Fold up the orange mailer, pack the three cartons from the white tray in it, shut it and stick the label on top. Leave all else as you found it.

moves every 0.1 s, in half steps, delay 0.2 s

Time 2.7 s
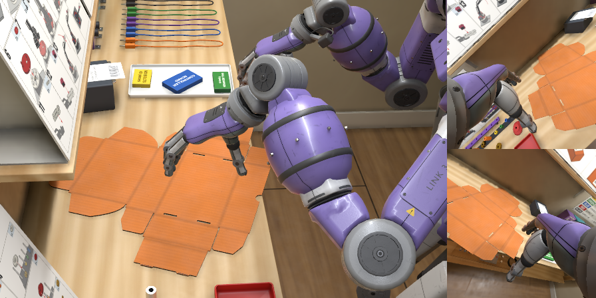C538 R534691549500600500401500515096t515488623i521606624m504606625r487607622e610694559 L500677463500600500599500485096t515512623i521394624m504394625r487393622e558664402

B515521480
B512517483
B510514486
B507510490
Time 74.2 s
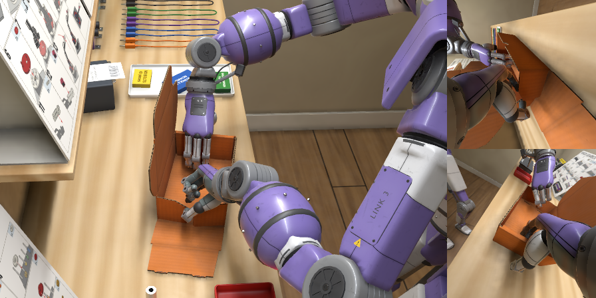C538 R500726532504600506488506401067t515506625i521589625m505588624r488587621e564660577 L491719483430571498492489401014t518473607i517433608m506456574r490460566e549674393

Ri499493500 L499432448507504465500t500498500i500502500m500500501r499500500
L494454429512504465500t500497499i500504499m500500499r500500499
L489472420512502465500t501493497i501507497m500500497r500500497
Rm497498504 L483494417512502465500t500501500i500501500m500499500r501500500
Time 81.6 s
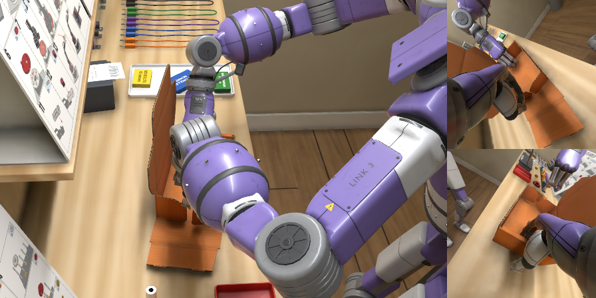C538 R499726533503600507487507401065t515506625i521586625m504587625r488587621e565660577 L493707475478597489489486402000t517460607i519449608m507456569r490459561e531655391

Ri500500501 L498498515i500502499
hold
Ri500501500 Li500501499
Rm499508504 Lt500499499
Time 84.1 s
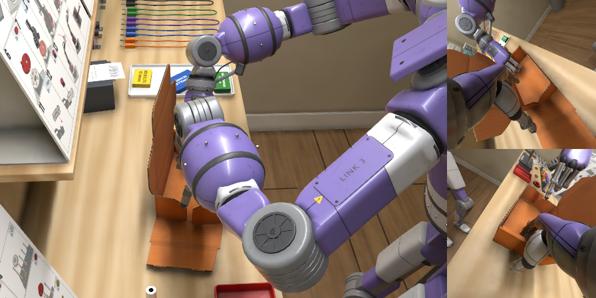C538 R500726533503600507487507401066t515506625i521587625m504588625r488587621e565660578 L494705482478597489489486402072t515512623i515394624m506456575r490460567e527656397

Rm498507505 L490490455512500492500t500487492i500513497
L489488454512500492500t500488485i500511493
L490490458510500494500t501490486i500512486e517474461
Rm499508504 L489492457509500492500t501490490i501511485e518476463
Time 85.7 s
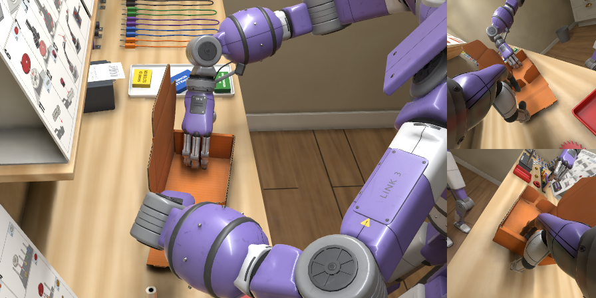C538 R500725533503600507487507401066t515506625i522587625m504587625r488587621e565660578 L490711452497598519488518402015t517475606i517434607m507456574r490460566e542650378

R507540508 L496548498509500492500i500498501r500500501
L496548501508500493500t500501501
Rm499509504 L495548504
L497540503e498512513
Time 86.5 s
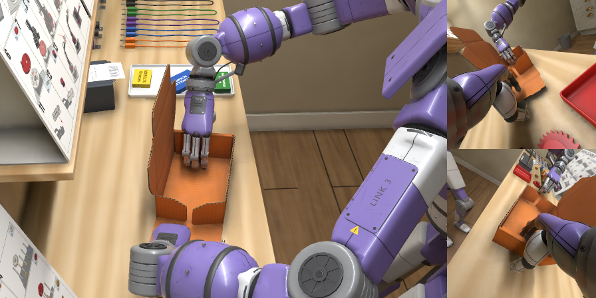C538 R499725533503600507487508401065t515506625i522587625m504587625r488587621e564660578 L490727451503596527490527404014t517473606i518433608m507456575r490460566e542660385

hold
L498514504506500500500
Rm498511503 L498524507513500499500
L499520511514500498500
L495508512513500499500
Ri499500500 L499508517511500498500
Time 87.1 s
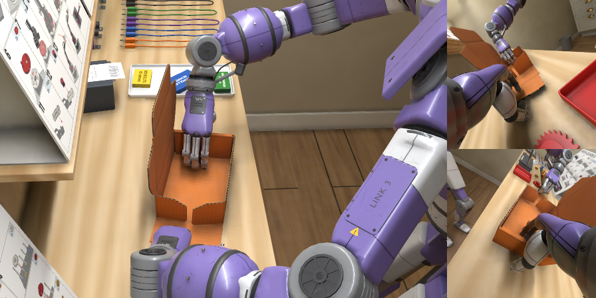C538 R500725533503600507487507401065t515506625i522587625m504587625r488587621e564660578 L490729452503595531489531406014t517473606i518433608m507456575r490460566e542662386

L500508518513500497500t500499500i500501500
L502504517513500497500
Rm499510504 L502500514511500498500
Ri500501500 L500494516511500501500t500496499i500503499m500500499r500500499
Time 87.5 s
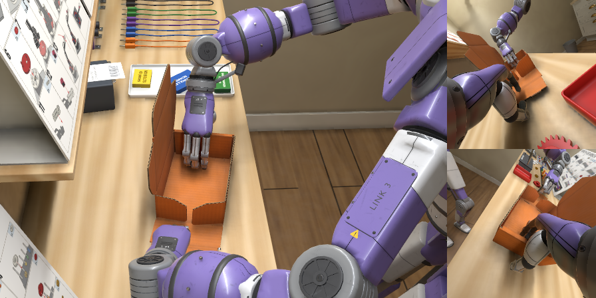C538 R500726533503600507487508401066t515506625i521587625m504587625r488587621e564660577 L490728454503592538490538408014t517474607i518433608m507456575r490460566e543664387

L502488517514498504500t500495498i500504498m500500497r500500497
L503480519514496507500
Ri499502501m499511504 L503478519509494511500t500494499i500502499m500500497r500500497
L498476515493494514500t501500500i499498501m500500502r500500502
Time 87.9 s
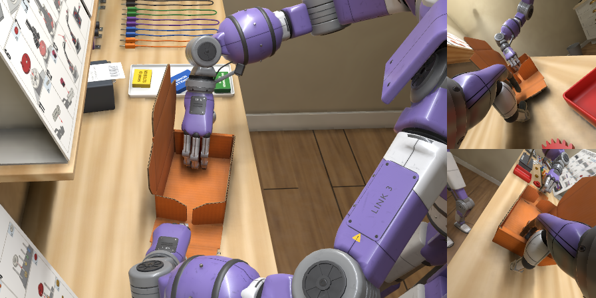C538 R500726533503600507487508401065t515506625i521586625m504586625r488587621e564660577 L490726455502589545490545411013t517474606i518436607m507456573r490460565e544665387

L500476518479494513500t500502501i499499501
Ri499501500 L500478521476494513500t501500500i500502500m500500502r500500502
L500486518481496511500t500495499i501506498m500500497r500499498
L499492517484498509500t501491497i502509496r500500497
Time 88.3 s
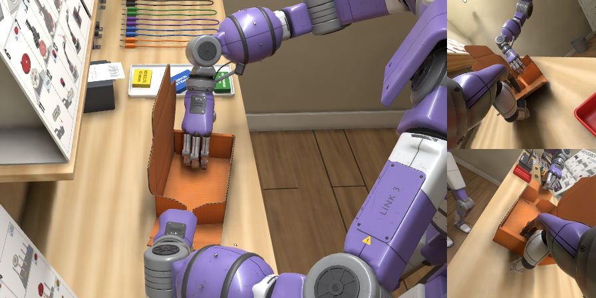C538 R500725533503600507487508401066t515506625i521587626m504587625r488587621e564660578 L491721459492591542490541409010t518471606i518436607m507456573r490460565e547662382

L499492520482498507500t500494498i501504498m500500497r500500497e482474494
Ri499502499 L499494533474500507500t500500501i499496502m500500502r500500503e470474505
Rm500510503 L500496543468500506500
L500506543470500505500t500502502r500500503
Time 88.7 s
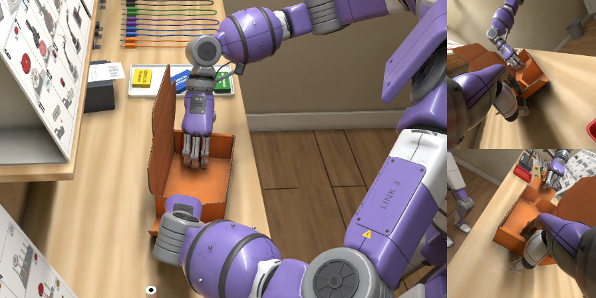C538 R500725533503600507487508401066t515506625i521587626m504587625r488587621e564660577 L491719462484595529490527404001t518466604i519444604m507456570r490460563e545657380

Ri501500500m499511504 L499514533471500504500m500500502
Ri500499500 L499516520471500504500
L498516510473500502500i500502501
L497512497479498500500i501504500
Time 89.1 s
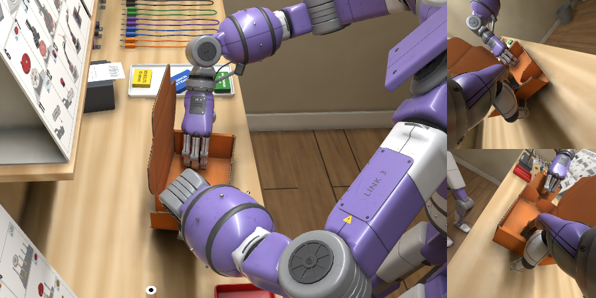C538 R499726533503600507487508401066t515506625i520588625m504587625r488587621e564659577 L491719469480598508489505401007t518469607i518438607m507457573r490460566e538655385

L495508488486498502500i501505500
R508540509i501499501 L495506488493500501500t500495498i500502499r500500499
Lt501490495i501505496m500500497r500500497
Lt501485492i502509493
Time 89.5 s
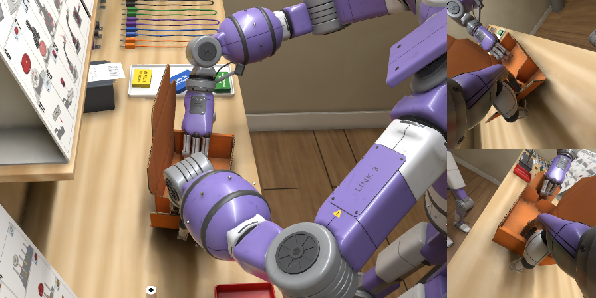C538 R499726533503600507487508401066t515506625i520588625m504587625r488587621e564660577 L491721468478597493490490401006t518470607i519441608m507457574r490460566e535656387

L497502503t501488494i502508495m500500497r500500497
Ri501498500 Lm500500497r500500497
Lt501490496i501508496m500500497
Rm498511504 Lt501489495i501511495m500500497r500500497
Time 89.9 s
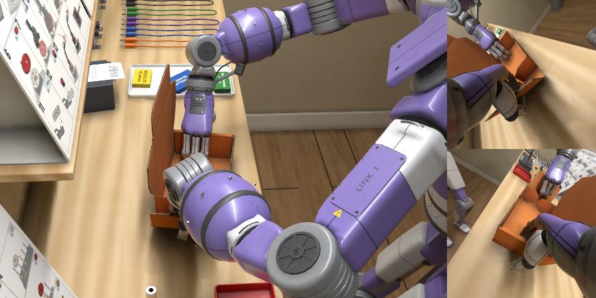C538 R499725533503600507487507401066t515506625i521588626m505587625r488587621e564659577 L491721467478597492489490401000t518463604i520444605m507457571r490460563e535655387

Lm500500497
Lt501488494i501512494m500500497r500499497
Rm498512503 L498504501t501487493i499512493m500500497
Lm500500497r500499497
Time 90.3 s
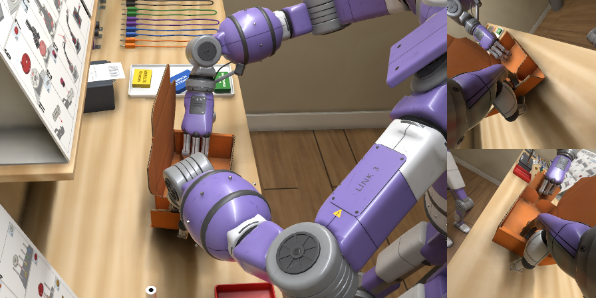C538 R499725533503600507487507401065t515506625i521587626m504587625r488587621e564660577 L491721467478597492489490401000t518462605i522444606m507456567r490459560e535655387

Ri500499500m498512503 Lm500499497r500499498
L497500503497500500500
L497488505494500500500
Ri500498500 L495472510493500501500
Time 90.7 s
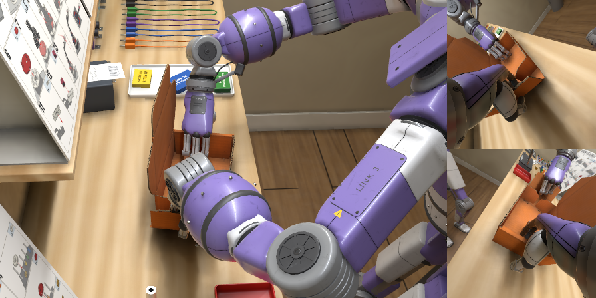C538 R499725533503600507487507401066t515506625i521587625m504587625r488587621e564660577 L491721467478597492489490401000t517462605i520446606m507456564r490458557e535655387

L498460515493500501500
Rm497511504 L497456521
L499452533
L500452545t503485490i503514492r500499499
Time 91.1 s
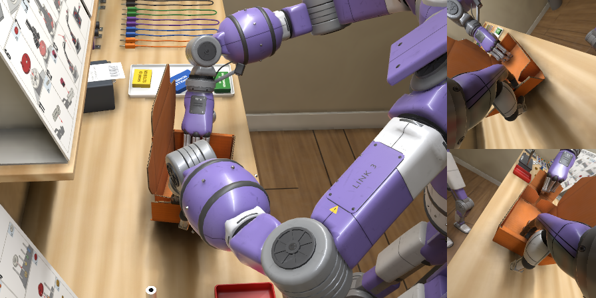C538 R499725533503600507487507401066t515506625i521588625m504587625r488587621e564660577 L492716469478597489490486402000t517462606i519445607m507455563r490457556e533655389

L502456560
L504460565
L501474544t502483488i502511493
L498486523
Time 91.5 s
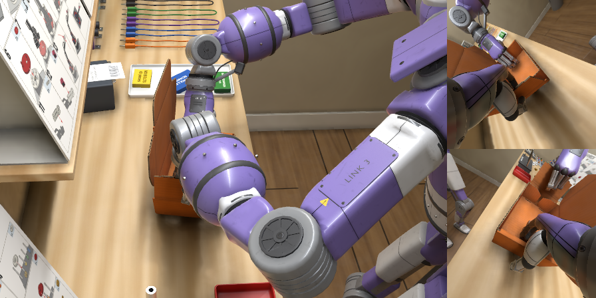C538 R499725533503600506487507401065t515506625i521586625m504586625r488587621e564659577 L492708478478597488490485402000t518463608i519447606m507455563r490456556e528655394

Ri499500501m497514504 L498494507
Rm497514503
Rm497515503 Lt502481486i501509494
hold
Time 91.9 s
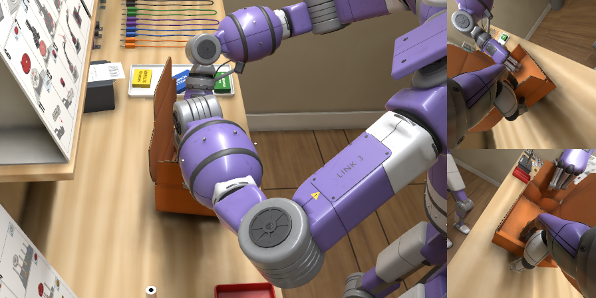C538 R499724533503600506487506401064t515506625i521586625m504585625r488587621e564659578 L493705483478597487489485402000t519463609i520449606m507455563r490456556e526655398

Ri500501501 L498498504
Rm498515503 L497510500
L497516497
L497508500
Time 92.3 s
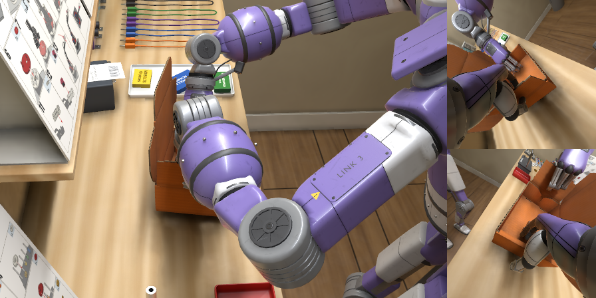C538 R499724533504600506487506401065t515506625i521586625m504586625r488587621e564659578 L493706483478597487489485402000t519463609i520449606m507455563r490456556e526655398

Ri499500500
hold
Rm498514503
L497502503t501485489i500506497r500501500
Ri499500500 Lt501490498i499499508m500502506r500503502
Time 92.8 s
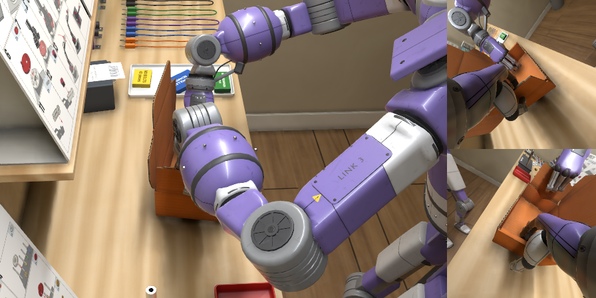C538 R499725533504600506487507401066t515506625i521587626m504587625r488587621e564659577 L493708482478597487490485402000t519463609i520449606m507455563r490456556e527656398

Lt501507512i496477519m499500529r500509517
Rm498514503 Lt494533516i498458519m497473555r498492551
Ri500499499 Lt492542511i502453508m497448553r497448563
Lt495534503i503472500m498441531r497431545
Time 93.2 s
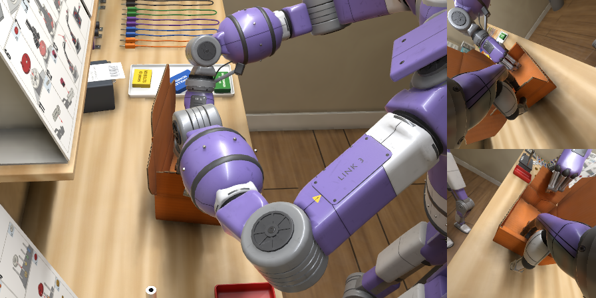C538 R499725533503600507487507401066t515506625i521588626m504588625r488587621e564659577 L493709483477597488489485402000t519465613i518443617m507458572r490460560e527656398

Lt501519498i504488498m500462508r499445514
Lt502512497i502494499m501482500
Lt502510497r500492498
Ri500500501 Lt502507497r500497499
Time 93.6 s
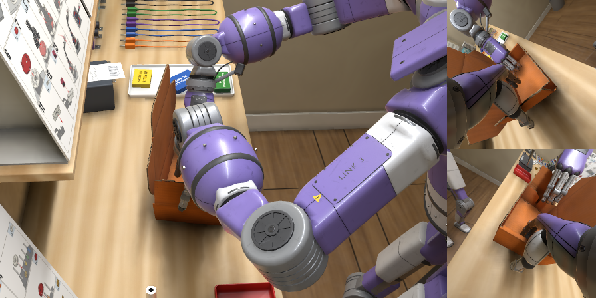C538 R500725533503600507487507401066t515506625i521587625m504588625r488587621e565659577 L493708483478597488489485402094t513507624i519398625m503400626r487401623e527656398

Lt501501500
Rm499513503 Lt500497501
Lt501495502
Ri501500500m499512503 Lt500495502
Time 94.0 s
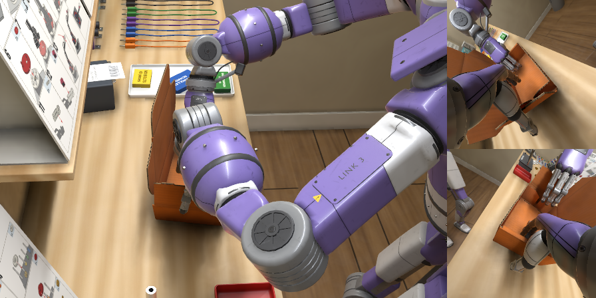C538 R500725533503600507487507401066t515506625i521587625m504588625r488587621e565659577 L493708483478597488490485402096t516517621i521394624m504394625r487393622e527656398

hold
hold
hold
L495462494514500498500i500506502m500502500r500502500
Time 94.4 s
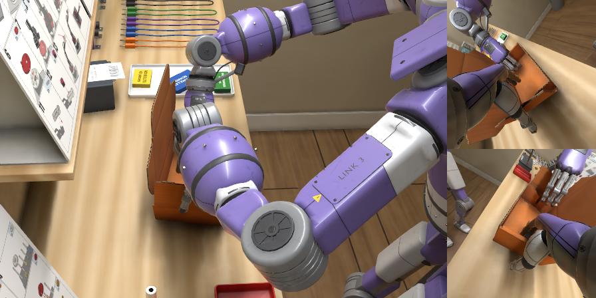C538 R499725533503600507487507401066t515506625i521587625m504588625r488587621e564659577 L493708482478597488490485402096t516512623i521394624m504393625r487393622e527656398

Rm498511504 L496428480530500495500i500513501m500508499r500508500
L492436446534500494500i500516501m500512500r500512500e540456418
L492468414536502493500m500512500r500512500
L489492399536500493500t500501500m500513500r500512500
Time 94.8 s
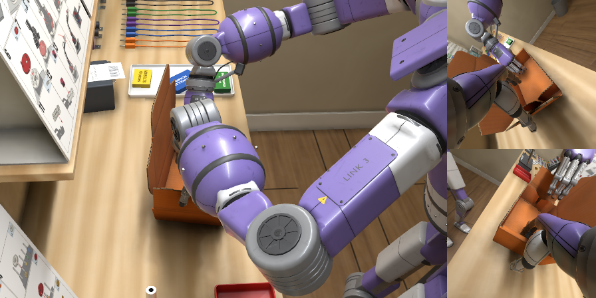C538 R499726533503600507487507401066t515506625i521587625m504588625r488587621e564659577 L493701481479598498489495401096t516511623i521401626m504396625r487397622e529653392

Ri500501500 L488506394534500494500t500499500m499500500r500506500
Rm498511504 L486516396534500494500t500490502i500505500m499500500r500505500
L484526402532500494500t499497501i500502500m500503500r500502500
L485542428530498495500t499494500i500502500m500505500r500502500
